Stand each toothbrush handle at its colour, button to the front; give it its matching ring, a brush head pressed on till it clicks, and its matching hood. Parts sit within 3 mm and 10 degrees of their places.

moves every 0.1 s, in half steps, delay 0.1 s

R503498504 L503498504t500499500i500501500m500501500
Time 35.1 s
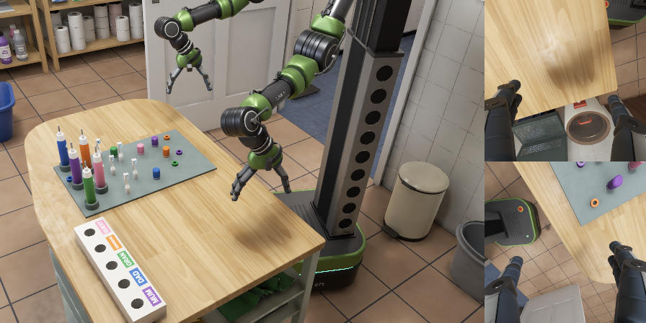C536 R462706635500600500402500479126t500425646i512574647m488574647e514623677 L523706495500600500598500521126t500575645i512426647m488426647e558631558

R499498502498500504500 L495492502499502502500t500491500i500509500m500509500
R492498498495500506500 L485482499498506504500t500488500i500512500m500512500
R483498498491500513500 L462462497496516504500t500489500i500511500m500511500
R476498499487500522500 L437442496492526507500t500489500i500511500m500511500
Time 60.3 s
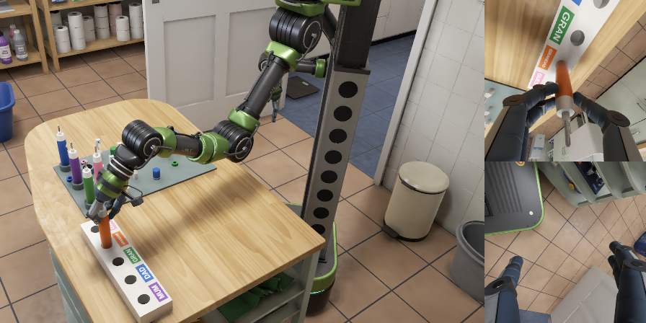C536 R532763697464593504408463511126t500425646i512574647m488574647e621695687 L423712469469595506452490413018t500518645i512482647m488484646e502697539

L502510502
L502512502
L502512502
L502512502
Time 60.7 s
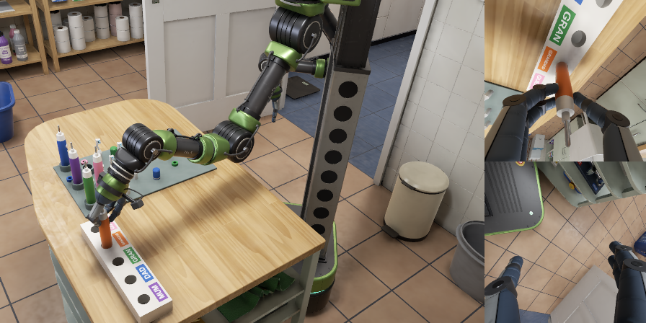C536 R532763697464593504408463511126t500425646i512574647m488574647e621695687 L423714469469595506452490413018t500518645i512482647m488484646e503697540

L502510502
L502510500
L502510500t500485495m500514495
L504508503
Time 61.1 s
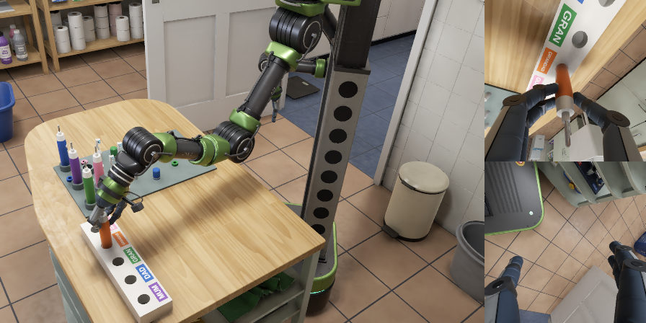C536 R532763697464593504408463511126t500425646i512574647m488574647e621695687 L423717469469595506452490413018t500518645i512482647m488484646e503698540

L504504503
hold
hold
Lt500488496i500512496m500511496
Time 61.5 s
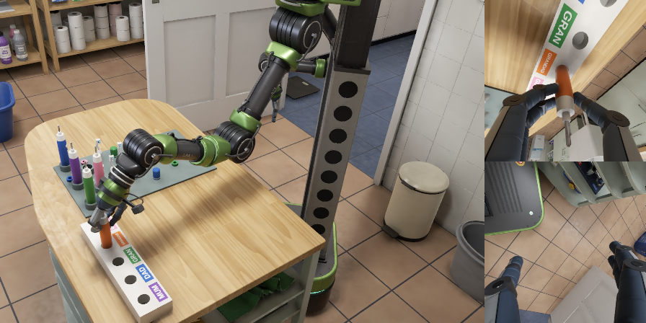C536 R532763697464593504408463511126t500425646i512574647m488574647e621695687 L423718469468595506452490413019t500518645i512482647m488484646e504698540

Lt500495499i500505499m500504499
Lt500501500i500499500m500499500
Lt500502500i500498500m500498500
Lt500503500i500497500m500497500
Lt500503500i500496500m500497500
Lt500503500m500497500
hold
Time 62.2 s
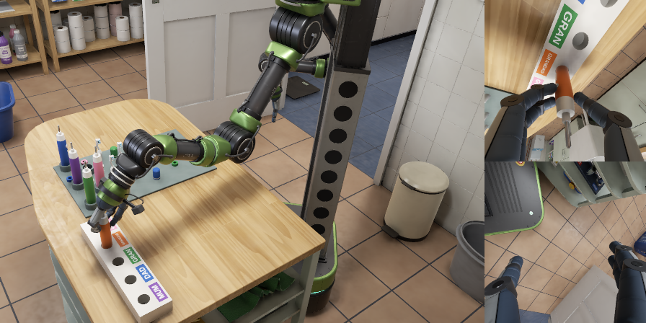C536 R532763697464593504408463511126t500425646i512574647m488574647e621695687 L423718469469595506452490413028t500523645i512477647m488479646e504698540

Lt500503500i500498500m500496500
Lt500505500i500495499m500494500
hold
Lt500503500i500497500m500496501
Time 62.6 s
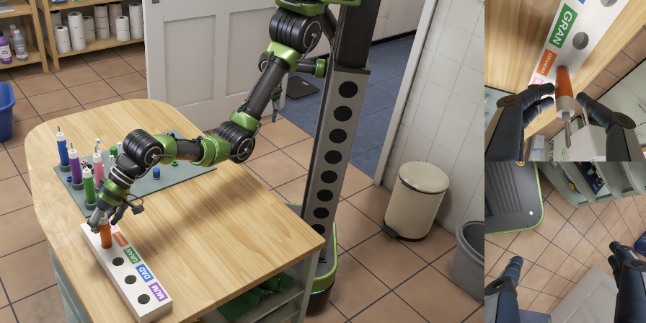C536 R532763697464593504408463511126t500425646i512574647m488574647e621695687 L423718469469595506452490413037t500527645i512473646m488474646e504698540

L502496502
L502484502t500501500
L500470502
L499440510
L495416522500500498500
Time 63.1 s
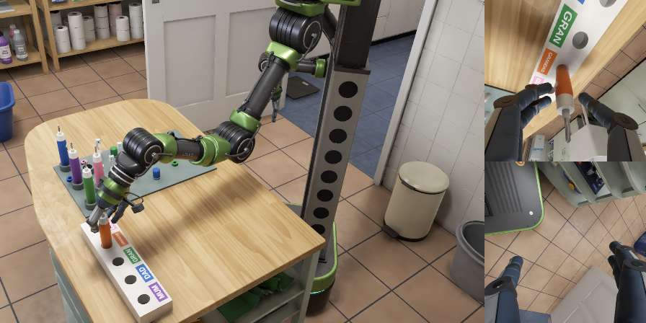C536 R532763697464593504408463511126t500425646i512574647m488574647e621695687 L423715469469595506452490413040t500529645i512472647m488472647e503697540

L485404551499500494500
L475408579500500488500
L466426606500502484500
L462438618500502482500
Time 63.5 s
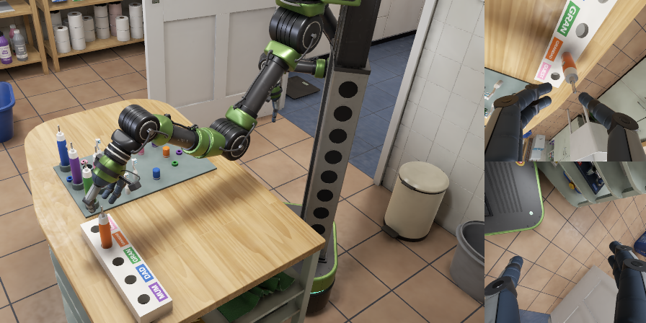C536 R532763697464593504408463511126t500425646i512574647m488574647e621695687 L420701478472596505452491413040t500529645i512472647m488472647e496694541

L461454626499502480500
L459462628499500480500
L458472632499500480500
L458480632501500480500
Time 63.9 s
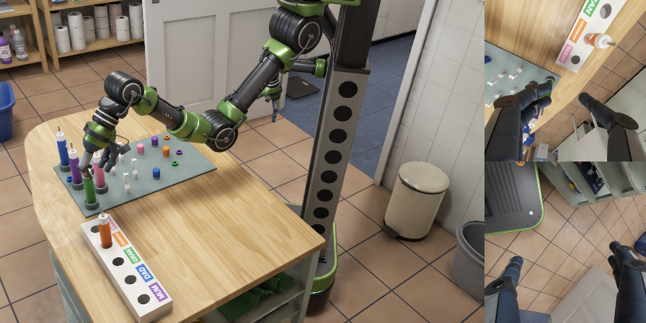C536 R532763697464593504408463511126t500425646i512574647m488574647e621695687 L413693498483599505451496413040t500529645i512472647m488472647e487692549

L460490634501502480500
L461498630499502480500
L464510618498502482500
L468520603500500484500
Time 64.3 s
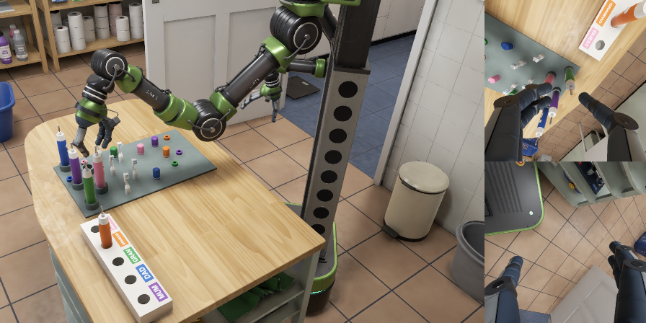C536 R532763697464593504408463511126t500425646i512574647m488574647e621695687 L406692523497600504450502413040t500529645i512472647m488472647e480690560

L478530574500500488500
L486532547
L495526522501500496500
L499516508
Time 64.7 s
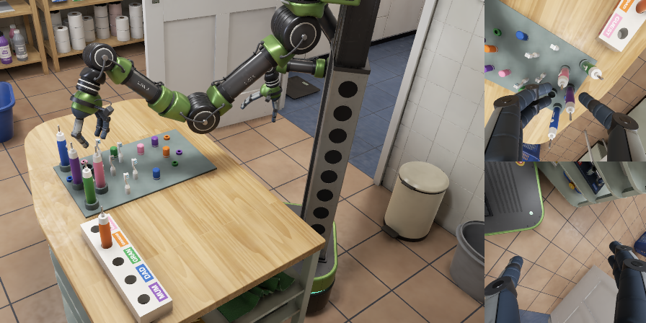C536 R532763697464593504408463511126t500425646i512574647m488574647e621695687 L403697532502600504450504413040t500529645i512472647m488472647e478690566

L502508502
hold
hold
hold
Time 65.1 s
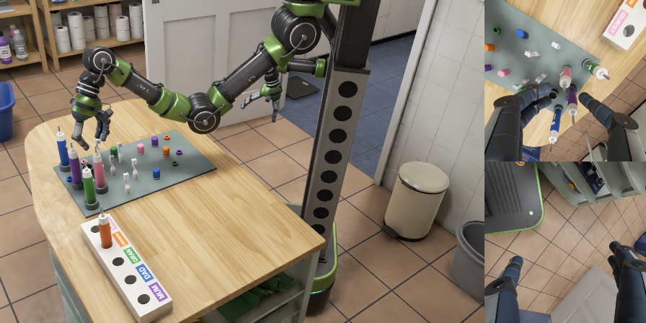C536 R532763697464593504408463511126t500425646i512574647m488574647e621695687 L402699533503600505450505413040t500529645i512472647m488472647e478690566

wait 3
L504498499
hold
hold
L502498500
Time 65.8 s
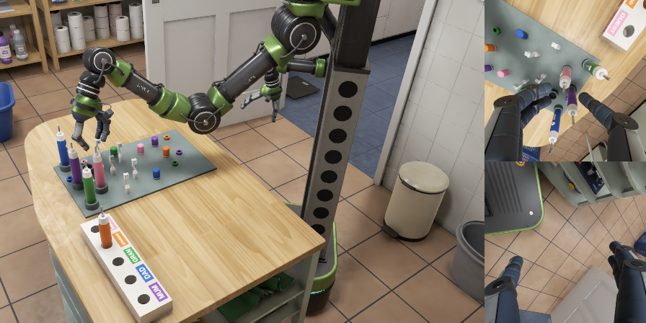C536 R532763697464593504408463511126t500425646i512574647m488574647e621695687 L403699533503600505450505413040t500529645i512472647m488472647e479690566

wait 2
L502508502
L504522503
L504546503
L504564501
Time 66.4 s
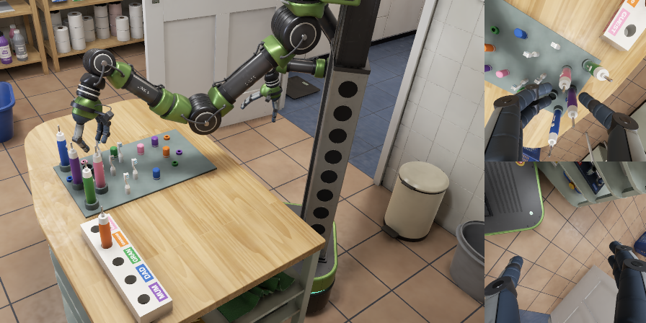C536 R532763697464593504408463511126t500425646i512574647m488574647e621695687 L403703533503600505450505413040t500529645i512472647m488472647e480692566

L504572501
L502568500m500501500
L502552500t500495499i500504499m500504499
L502538500t500498500i500502500m500502500
